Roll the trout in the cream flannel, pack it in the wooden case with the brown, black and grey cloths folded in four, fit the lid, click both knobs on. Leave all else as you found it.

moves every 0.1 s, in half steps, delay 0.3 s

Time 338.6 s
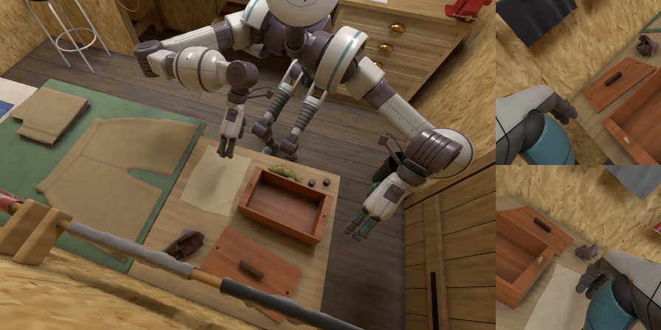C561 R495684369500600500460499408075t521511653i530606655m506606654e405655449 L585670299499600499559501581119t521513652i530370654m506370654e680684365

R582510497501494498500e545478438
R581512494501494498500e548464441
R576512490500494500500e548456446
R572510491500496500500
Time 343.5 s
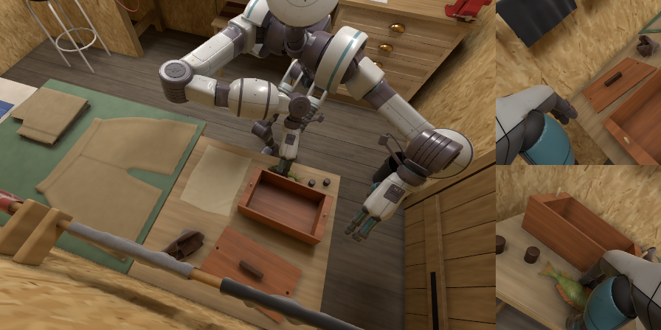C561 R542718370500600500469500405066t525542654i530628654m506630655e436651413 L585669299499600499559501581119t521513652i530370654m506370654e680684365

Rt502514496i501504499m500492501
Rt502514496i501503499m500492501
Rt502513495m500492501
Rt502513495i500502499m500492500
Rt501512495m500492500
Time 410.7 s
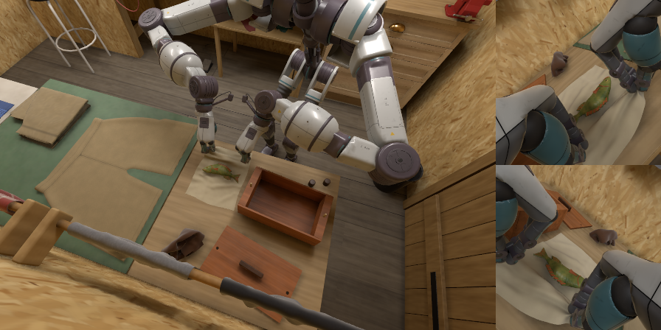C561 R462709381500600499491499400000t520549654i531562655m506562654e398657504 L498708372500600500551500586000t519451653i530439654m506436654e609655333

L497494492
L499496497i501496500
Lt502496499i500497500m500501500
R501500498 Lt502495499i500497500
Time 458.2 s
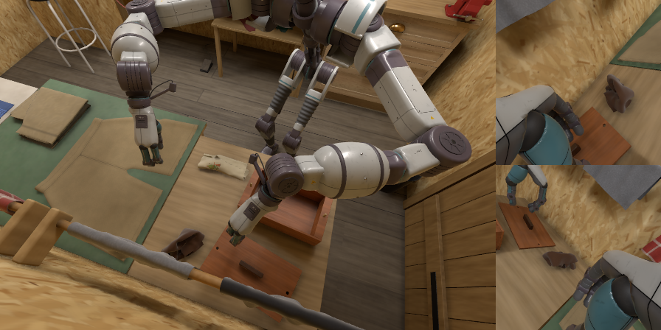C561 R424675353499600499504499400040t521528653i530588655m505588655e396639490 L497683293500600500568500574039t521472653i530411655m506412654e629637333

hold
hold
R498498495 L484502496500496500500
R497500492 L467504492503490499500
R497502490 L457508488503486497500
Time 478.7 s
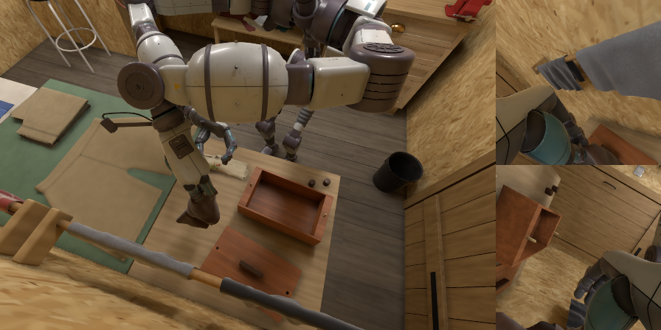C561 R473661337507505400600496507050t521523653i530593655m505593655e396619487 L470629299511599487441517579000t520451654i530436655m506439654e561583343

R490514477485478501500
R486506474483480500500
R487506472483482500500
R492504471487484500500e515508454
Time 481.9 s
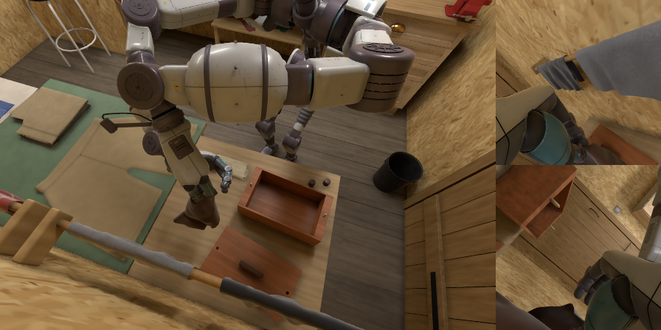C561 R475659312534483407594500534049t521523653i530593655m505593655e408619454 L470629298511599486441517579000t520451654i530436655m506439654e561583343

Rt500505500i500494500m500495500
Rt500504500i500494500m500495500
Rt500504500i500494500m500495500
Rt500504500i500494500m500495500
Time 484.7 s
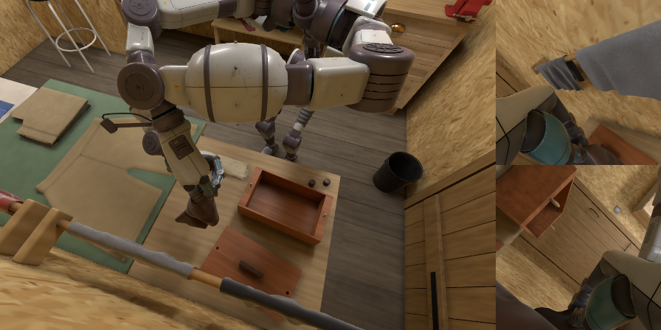C561 R475658312534483407594500534000t522550654i531563655m506558653e408619454 L470629299511599486441517579000t520451654i530436655m506439654e561583343

Lt503495496i499498499m500488500
Lt501519500i499479500m500474502
Lt500525501i497473501m500479501
Lt500525501i498476499m500482500
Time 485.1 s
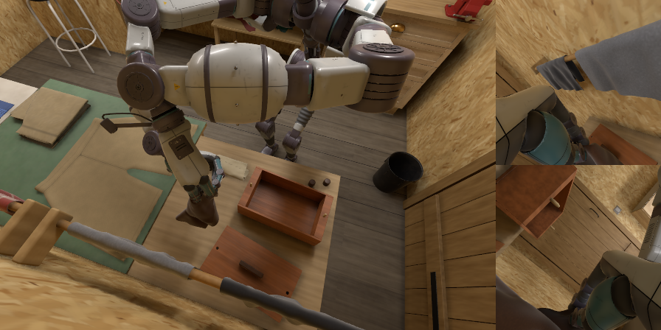C561 R475658312534483407594500534000t521550654i531563655m505558653e408619454 L470629299511599486441517579000t520451652i532434655m506432653e561583343

Lt500511500i499489499
Lt500502499i499498499
Lt500499500m500499500
Li500501500
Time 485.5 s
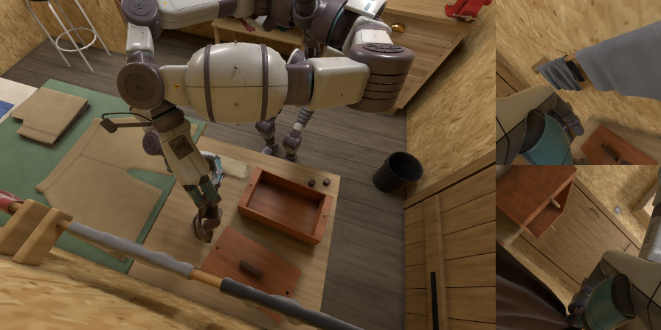C561 R475659312534483407594500534000t521550654i531563655m505558653e408619454 L470628298511598486440517578046t521476653i530408655m506409654e561583343

hold
hold
hold
hold
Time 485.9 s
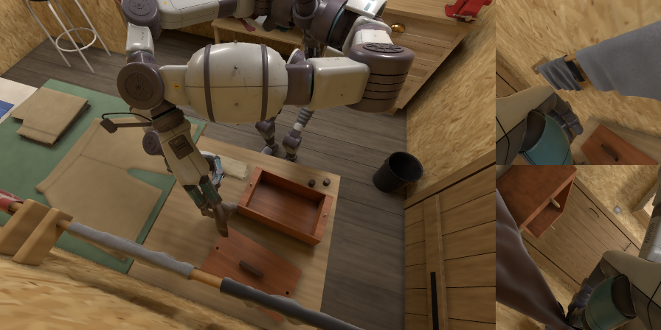C561 R475659312534483407594500534000t521550654i531563655m505558653e408619454 L470628298511599486441517578045t521475653i530409655m506409654e561583343

hold
hold
hold
hold
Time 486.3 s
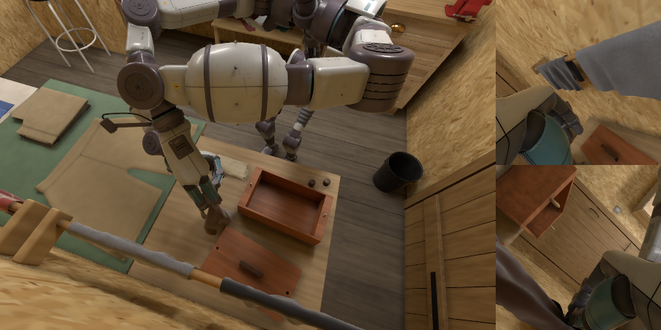C561 R475659312534483407594500534000t521550654i531563655m505558653e408619454 L470628298511599486441517579045t521475653i530409655m506409654e561583343

hold
hold
hold
hold
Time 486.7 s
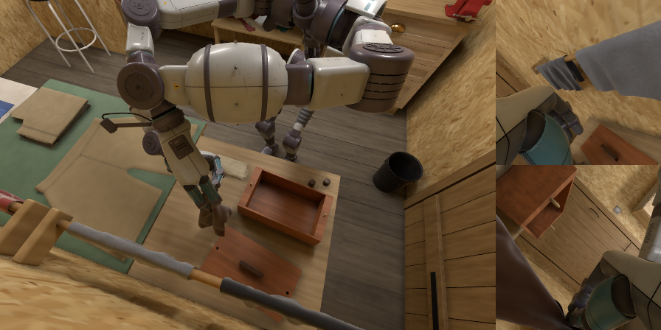C561 R475659312534483407594500534000t521550654i531563655m505558653e408619454 L470629298511599486441517579045t521475653i530409655m506409654e561583343

hold
hold
hold
hold
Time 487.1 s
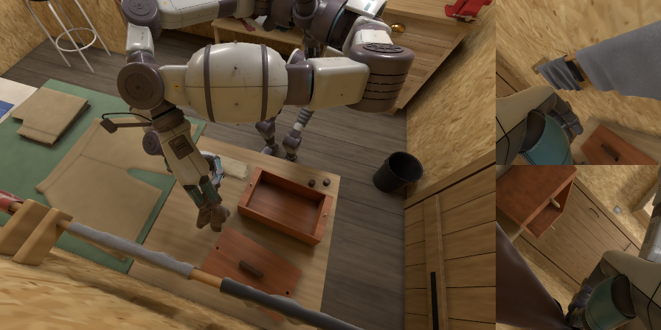C561 R475659312534483407594500534000t521550654i531563655m505558653e408619454 L470628298511599486441517579045t521475653i530409655m506409654e561583343

hold
hold
hold
hold
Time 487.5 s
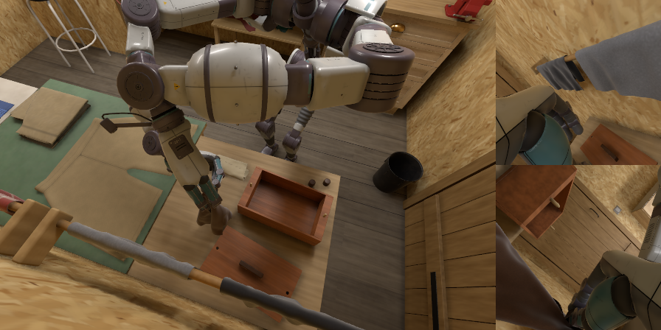C561 R475659312534483407594500534000t521550654i531563655m505558653e408619454 L470628298511599486441517579045t521475653i530409655m506409654e561583343

hold
hold
hold
hold
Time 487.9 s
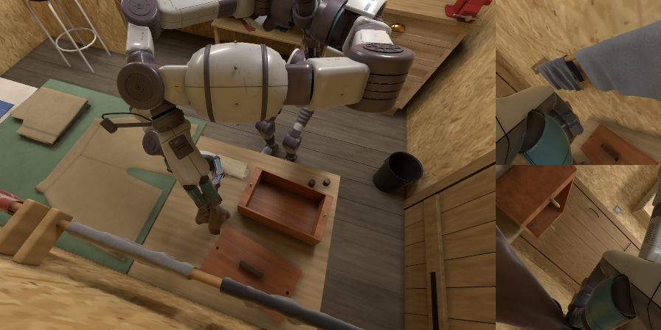C561 R475659312534483407594500534000t521550654i531563655m505558653e408619454 L470628298511599486441517579045t521475653i530409655m506409654e561583343

hold
hold
hold
hold
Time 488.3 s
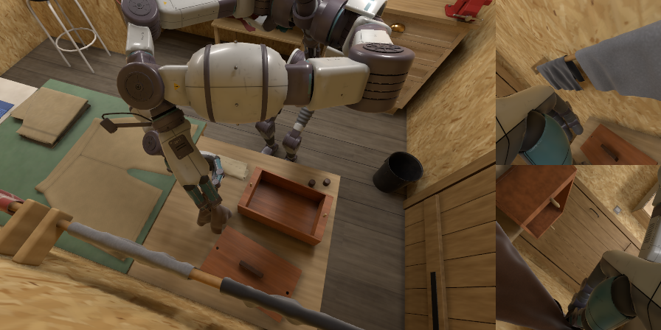C561 R475659312534483407594500534000t521550654i531563655m505558653e408619454 L470628298511599486441517579045t521475653i530409655m506409654e561583343

hold
hold
hold
hold
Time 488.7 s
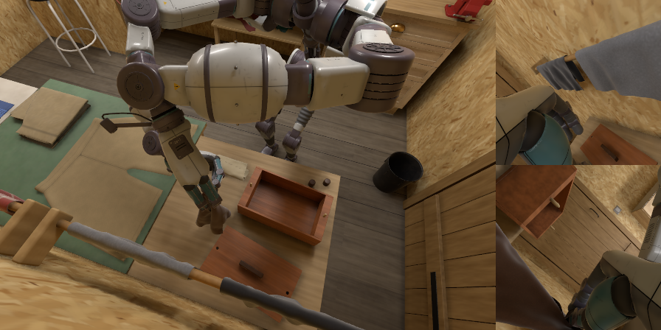C561 R475659312534483407594500534000t521550654i531563655m505558653e408619454 L470628298511599486441517579045t521475653i530409655m506409654e561583343

hold
hold
hold
hold
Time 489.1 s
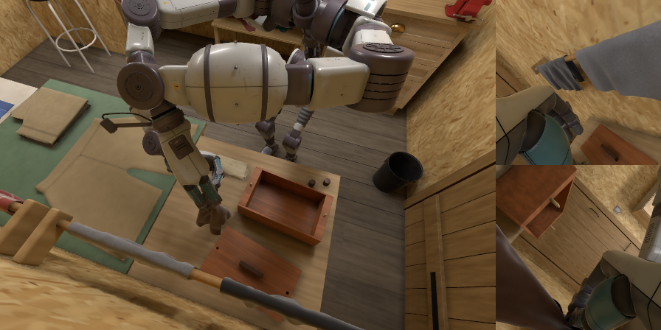C561 R475659312534483407594500534000t521550654i531563655m505558653e408619454 L470628298511599486441517579045t521475653i530409655m506409654e561583343

hold
hold
hold
hold
hold
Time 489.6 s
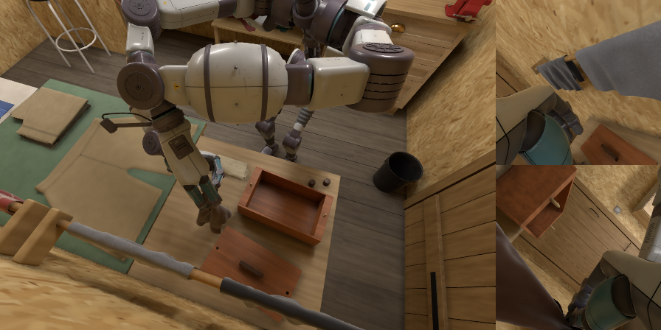C561 R475659312534483407594500534000t521550654i531563655m505558653e408619454 L470628298511599486441517579045t521475653i530409655m506409654e561583343

hold
hold
hold
hold
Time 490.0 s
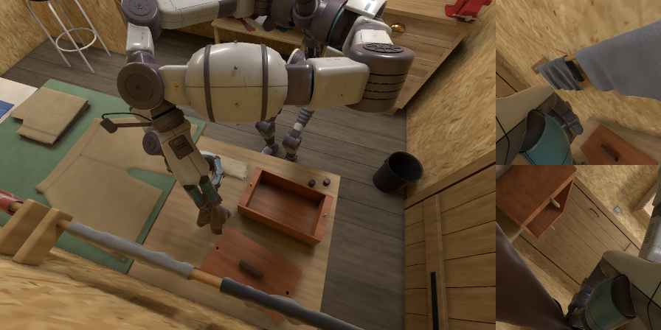C561 R475659312534483407594500534000t521550654i531563655m505558653e408619454 L470628298511599486441517579045t521475653i530409655m506409654e561583343

hold
hold
hold
hold
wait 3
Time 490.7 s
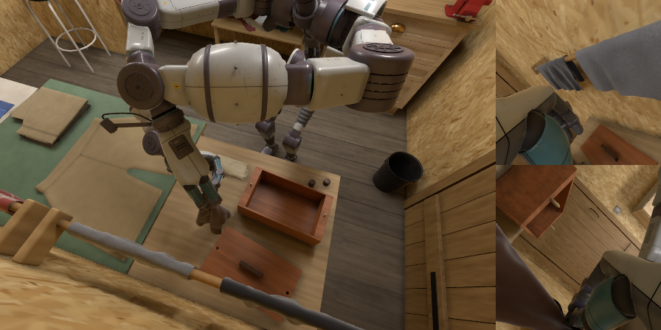C561 R475659312534483407594500534000t521550654i531563655m505558653e408619454 L470628298511599486441517579045t521475653i530409655m506409654e561583343

hold
L517490496500506500500e523480500
R497500501 L531482490500514500500e546458502
R497498501 L540476490500518500500e558450505
R497498501 L542478490502518501500e561456504
L541480492502520501500e566468499
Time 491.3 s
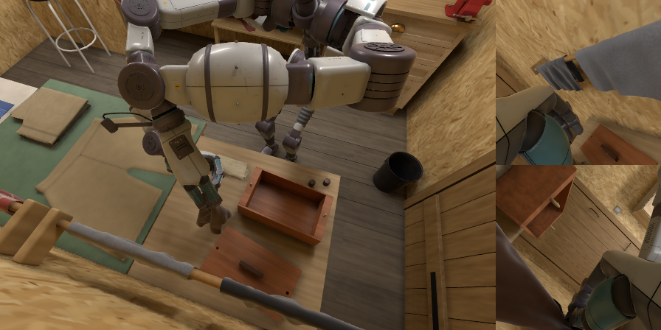C561 R474659312534483407594500534000t521550654i531563655m505558653e407619454 L473627297510598486445518581045t521475653i530409655m506409654e566578343

R494500498 L540482490500520500500
R494500498 L541488488500522500500
R494498498 L542488490501524503500
R494496498503504497500 L543494493499524502500
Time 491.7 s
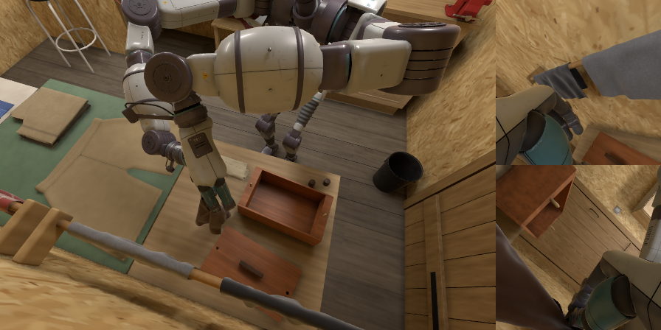C561 R474658312534483407594500534000t521550654i531563655m505558653e407619454 L482623295508598484457518589045t521475653i530409655m506409654e580572343

R495494496508508495500 L543498495497522501500e573516487
R492490488514512492500 L542506497497522501500
R489486479519514490500 L541512498496524499500
R487482472521516489500 L540516500494524498500
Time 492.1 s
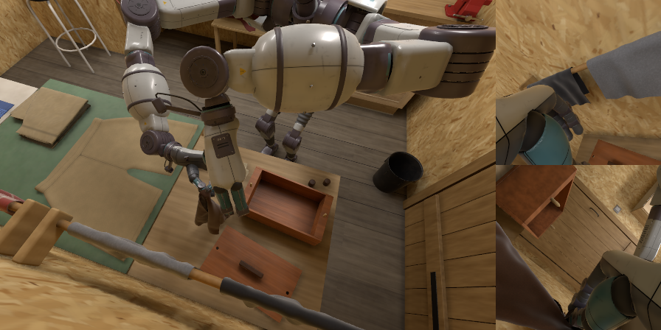C561 R472658311531485406595497531000t521550654i531563655m505558653e407618455 L491621294505598482474519595045t521475653i530409655m506409654e596573340

R487478467521518489500 L538518501496526500500
R487478472519520488500e503478499 L535520503495526502500
R486478475520518486500e501478503 L533520504493526502500e572534497
R482480480521518484500e500484506 L530520505493526502500e568546496
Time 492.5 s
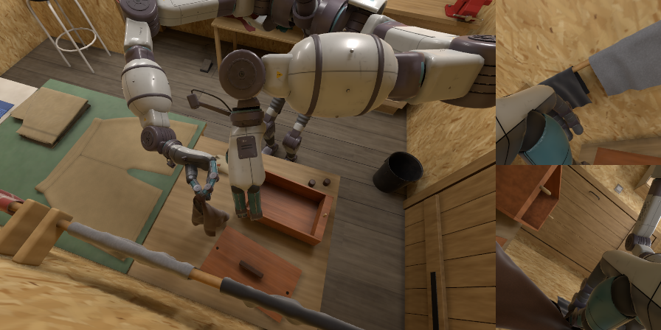C561 R469655305518498402597486518000t521550654i531563655m505558653e407615456 L500624293502597478493522597045t521475653i530409655m506409654e612577339

R477480483521520484500 L528524506495524502500e567548498
R476480484521520484500 L526526505493524502500
R477480487522518482500 L523526507493526502500
R480480490522518482500 L520526510495526502500
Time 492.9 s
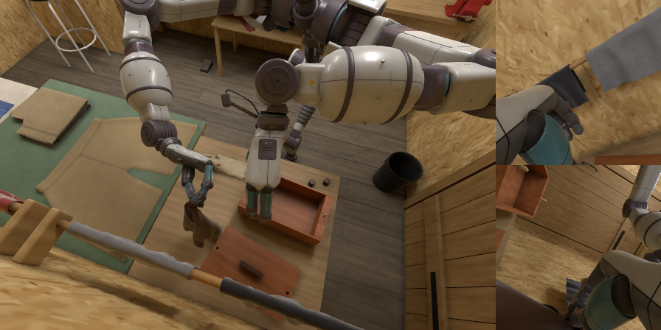C561 R464651300505512401597474501000t521550654i531563655m505558653e407611456 L506629294497596473511528595045t521475653i530409655m506409654e627586339

R480480490520518482500 L520526510495524502500
R479480492520520480500 L518526509494524504500
R478482492520520480500 L515526510494524504500
R481482495520518480500 L514524509494522504500e550526515
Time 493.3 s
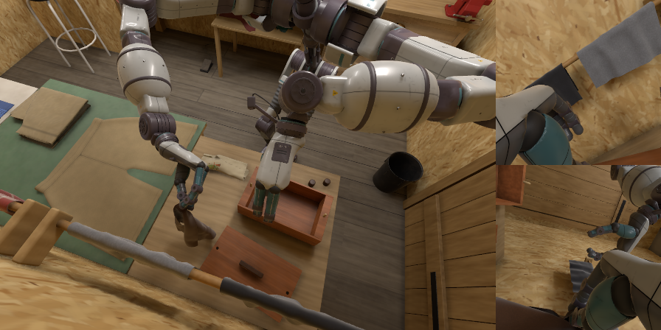C561 R460648298495526404592464485000t521550654i531563655m505558653e407608458 L510634296491595469527532591045t521475653i530409655m506409654e640593340

R486484497520516480500 L512524509494522504500e547524516
R492486499517514483500 L508520507497520503500
R491488501514514486500e490626509 L506520507499516504500
R482490502514514486500e497616503 L502520505497516503500
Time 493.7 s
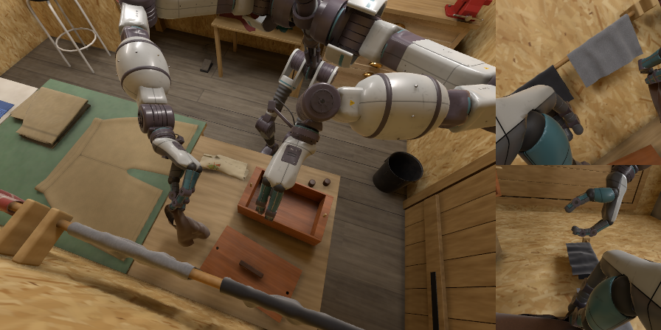C561 R455644296487545412581454464000t521550654i531563655m505558653e405612460 L513640298482592466543538582045t521475653i530409655m506409654e650600343

R478488502513516482500e503574499 L502522507497518503500
R486486503516518480500e505540493 L506522507496518505500
R490478503517518479500e505518491 L506518507495520507500
R492486503517518479500 L506524507496520505500
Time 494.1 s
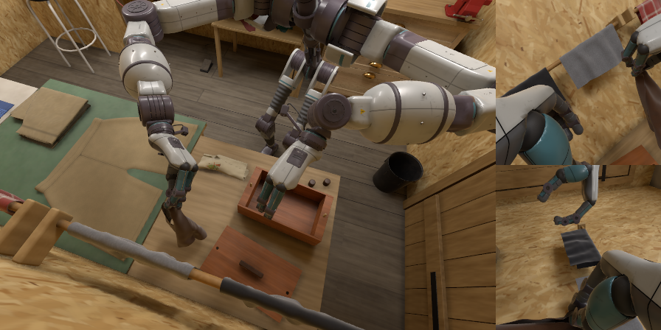C561 R452642297484555418572450452000t521550654i531563655m505558653e404632461 L513644299478591466551541575045t521475653i530409655m506409654e657604345

R490484503516518480500 L504524506496518505500
R492488503518516481500 L502524507498518506500
R493486506516516480500 L502522507498516506500
R497486507515516482500 L502522507496516505500
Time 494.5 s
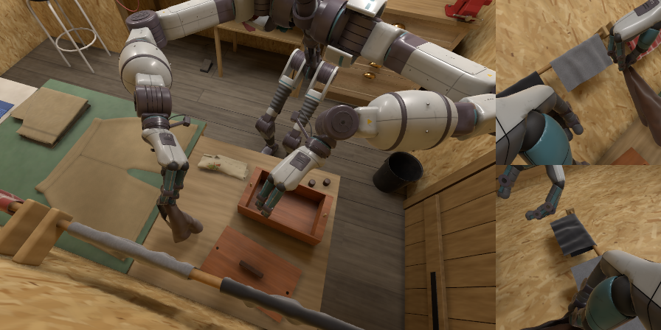C561 R450639298484568429556447437000t522550654i531563655m505558653e405635459 L514648301470589466560545566045t521475653i530409655m506409654e663610348

R496486509515516482500 L502522507496516505500
R496486509515516482500 L502522507498514506500
R498488510515514482500 L500520506499514504500
R500488511515514484500 L500518506499512504500
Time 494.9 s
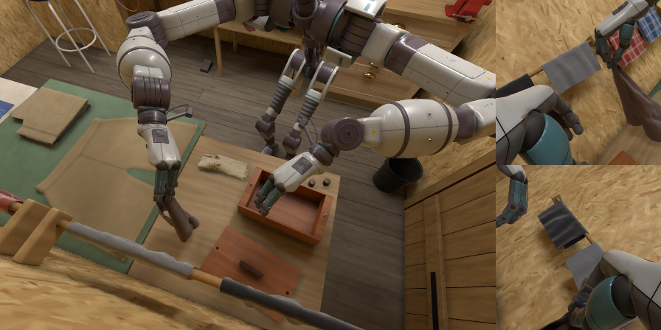C561 R449637300487579440541449424000t522550654i531563655m505558653e406633457 L514653302463587468566549556045t521475653i530409655m506409654e667614351

R500488513514514486500 L500518506498512506500
R500488511514512486500 L499518508498510506500
R500488511512512485500 L498516506499510504500
R500490511511512487500e501478498 L498516506499510504500
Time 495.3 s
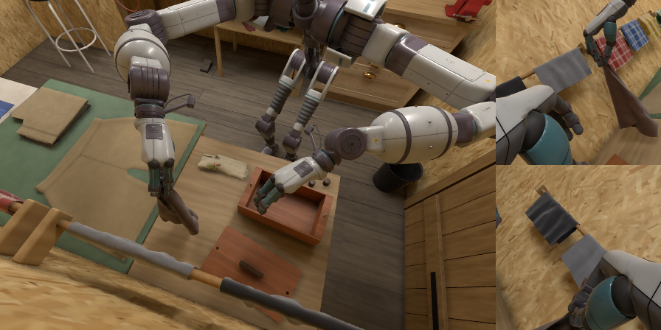C561 R448635303492587452524454414000t522550654i531563655m505558653e407630455 L514658304456585471570553548045t521475653i530409655m506409654e669616352

R500492513511512487500 L498516506499508504500
R501490513511510489500 L498514506499508504500
R502490511511510489500 L498514506499508504500
R503490510510508491500 L499510504499506504500
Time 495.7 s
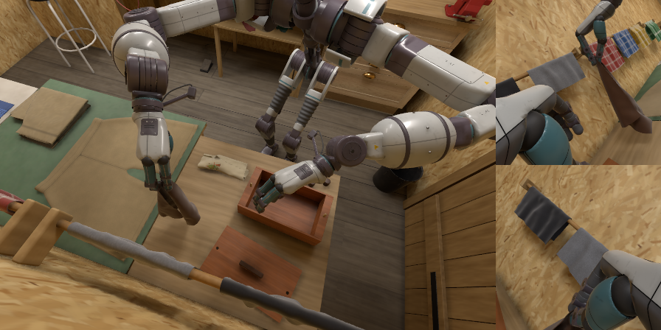C561 R449633306497592460511460409000t522550654i531563655m505558653e407626455 L513661306452583472572555542045t521475653i530409655m506409654e670618353

L499506502499504502500
R499500502503502499500
hold
R500500500
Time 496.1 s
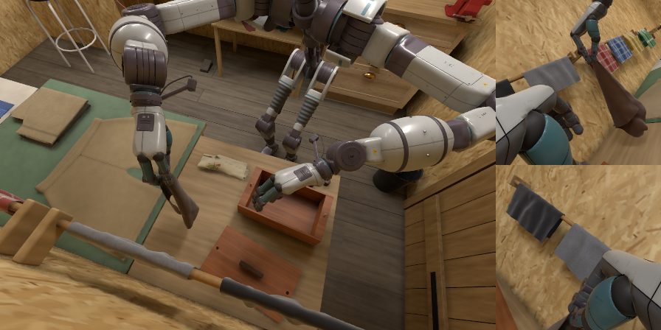C561 R449631308501594466504466406000t522550653i531563655m505558653e407624454 L513663306449582474573557538045t521475653i530409655m506409654e671620353

hold
hold
hold
hold
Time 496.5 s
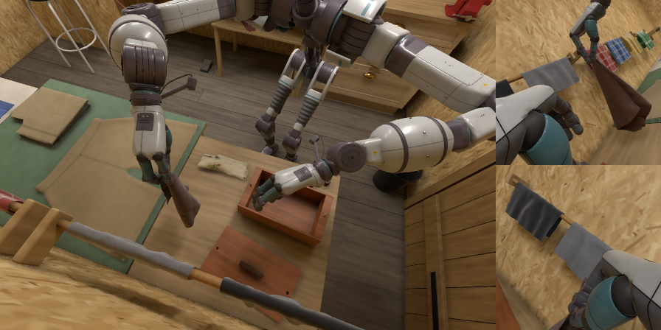C561 R449631308501594466503466406000t522550653i531563655m505558653e407624454 L512664306449582474573557538045t521475653i530409655m506409654e671620353

hold
hold
hold
hold
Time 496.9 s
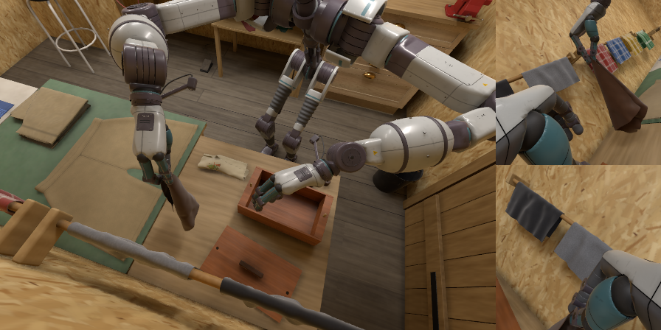C561 R449631308501594466504466406000t522550653i531563655m505558653e407624454 L513664306449582474573557538045t521475653i530409655m506409654e671620353

hold
hold
hold
hold
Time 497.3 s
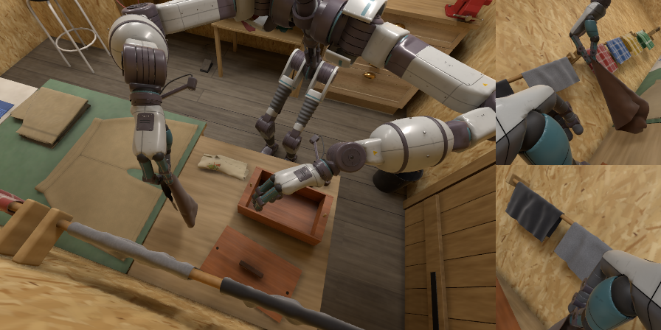C561 R449631308501594466504466406000t522550653i531563655m505558653e407624454 L513664306449582474573557538045t521475653i530409655m506409654e671620353

hold
hold
hold
hold
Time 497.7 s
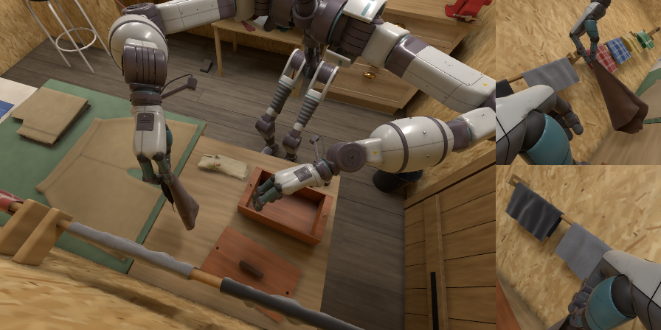C561 R449631308501594466504466406000t522550653i531563655m505558653e407624454 L512664306449582474573557538045t521475653i530409655m506409654e671620353

hold
hold
hold
hold
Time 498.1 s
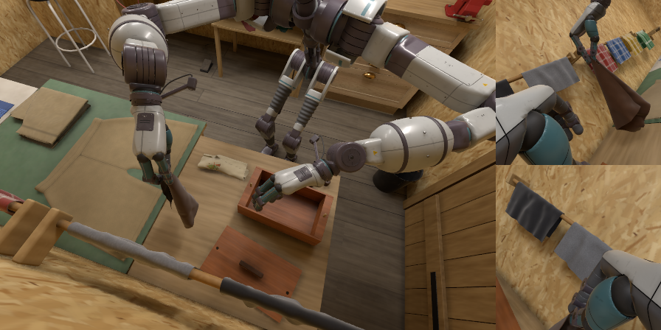C561 R449631308501594466504466406000t522550653i531563655m505558653e407624454 L512664306449582474573557538045t521475653i530409655m506409654e671620353

hold
hold
hold
hold
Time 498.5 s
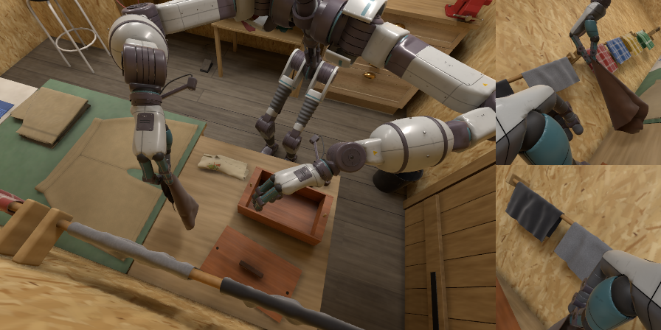C561 R449631308501594466504466406000t522550653i531563655m505558653e407624454 L512664306449582474573557538045t521475653i530409655m506409654e671620353

hold
hold
hold
hold
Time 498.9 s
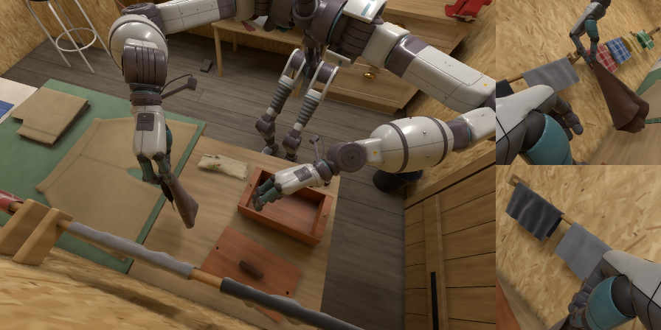C561 R449631308501594466504466406000t522550653i531563655m505558653e407624454 L512664306449582474573557538045t521475653i530409655m506409654e671620353

hold
hold
hold
hold
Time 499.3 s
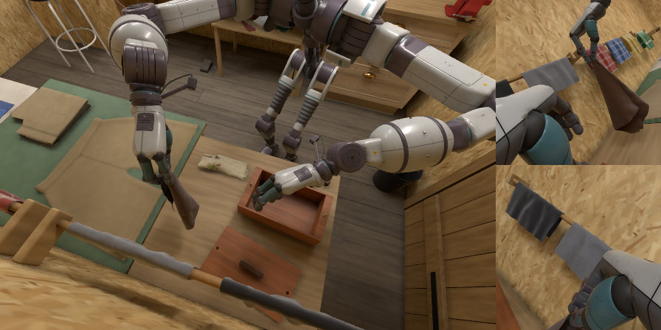C561 R449631308501594466504466406000t522550653i531563655m505558653e407624454 L512664306449582474573557538045t521475653i530409655m506409654e671620353

hold
hold
hold
hold
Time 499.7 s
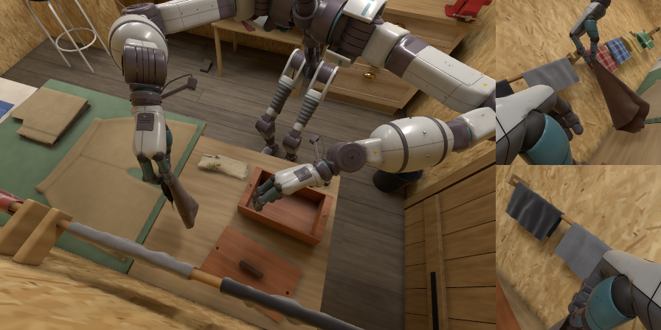C561 R449631308501594466504466406000t522550653i531563655m505558653e407624454 L512664306449582474573557538045t521475653i530409655m506409654e671620353

hold
hold
R503498499498504499500 L494502504494500498500t500496500i500503500m500503500
R503496497498508499500 L488502508489502496500i500502500m500501500
R505496498500508500500 L488502510486504492500t501486497i500508498m500504499e487492489
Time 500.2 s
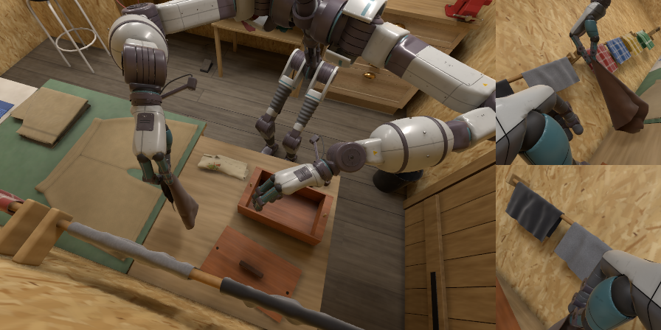C561 R449631308501594466504466406000t522550653i531563655m505558653e407624454 L512664306449582474573557538045t521475653i530409655m506409654e671620353

R505496498500508500500 L488504510486502492500t500498500i500502500m500502500e486490491
R505496498500510500500 L485504511486502492500t500494499i500504500m500502500
R508496497500512500500 L484504513484504492500t501486497i500509498m500505499
R508492495500512500500 L484504513482504491500t500503500i500499500m500499500
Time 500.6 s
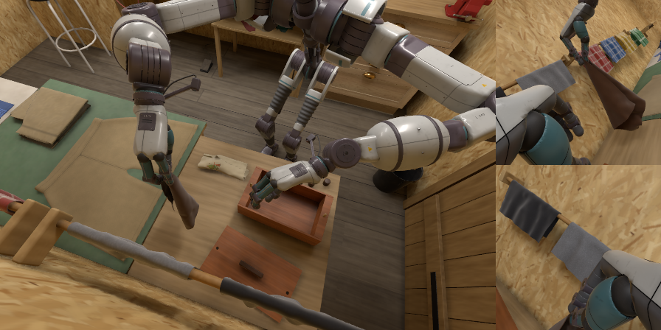C561 R450630308499594465498465406000t522550653i531563655m505558653e408623453 L510664308452582467576557531031t522465652i530415654m506413654e669619351

R508494495500514500500 L484506515479504492500t499509502m500499501
R510494497500514500500 L481506516478504492500i500494502
R510494497499514502500 L481506516478504490500
R508494497501514503500 L480506518478504490500t500501500
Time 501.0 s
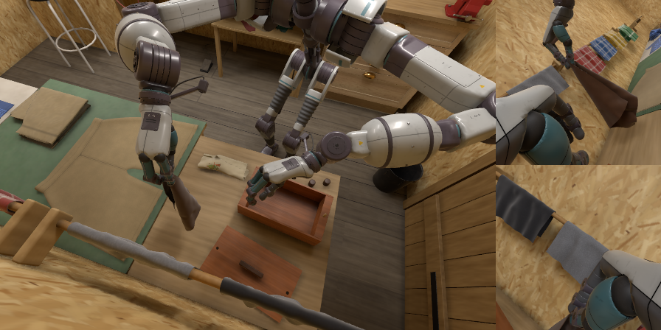C561 R452629307497594466489465407000t522550653i531563655m505558653e409622451 L507665311456579457580556521030t522466652i530416654m506413654e665618349

R508496495502514501500 L478506518478504490500
R510496495500516500500 L478508518478504490500
R510494495500516500500 L478508518476504489500e468490482
R510492495500516500500e514480480 L478508519475504488500
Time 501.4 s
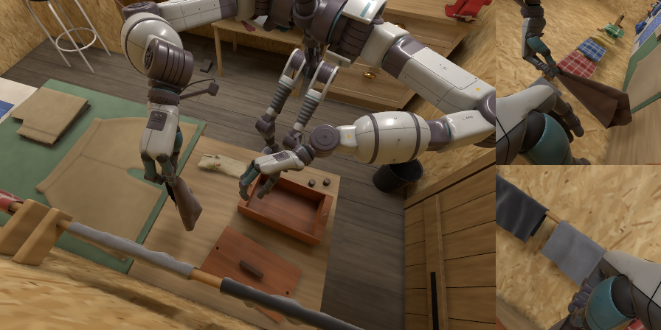C561 R453628306493594467480466408000t522550653i531563655m505558653e411620447 L502666314461574445585552510036t521470653i530414655m506413655e659618345

R510492495500516500500 L478506519475504488500
R508492495499516502500 L480508520476504489500
R508496495500516500500 L478510519476504489500
R511492493500516500500 L478508518475504488500
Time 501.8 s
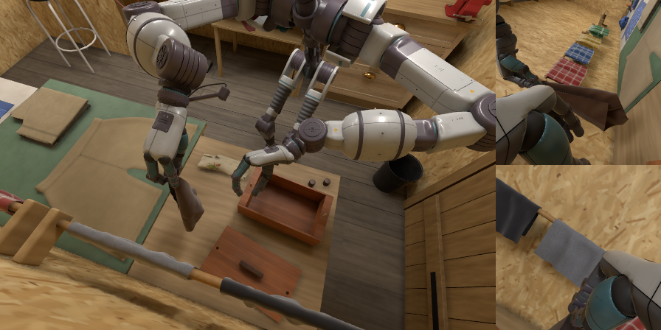C561 R456626305489594468467466412000t522550653i531563655m505558653e414617444 L497668318466565432590544497036t521470653i530414655m506413655e652616341

R511492493501516503500 L478508518475504486500
R510492495501516503500 L478510518477504487500
R512492496500516500500 L478510518476504489500e457490484
R510494495500516500500 L480510518476506489500
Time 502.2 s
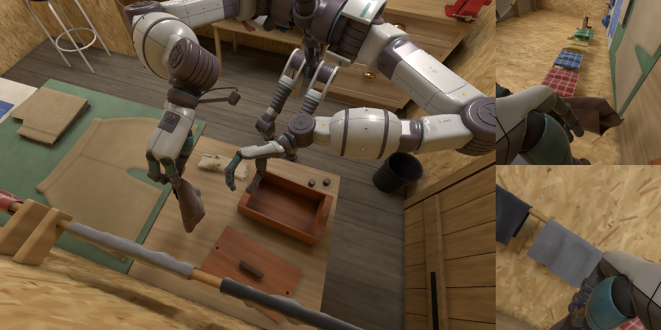C561 R457625304485594469458466416000t522550653i531563655m505558653e417615439 L493669321469556423593535488036t521470653i530414655m506413655e644616338

R508494495500516500500 L480506518476506489500
R508494495500516500500 L481508516478504490500
R510494495499514502500 L482508514480502490500
R510494495499512502500e517484483 L482508514480504490500
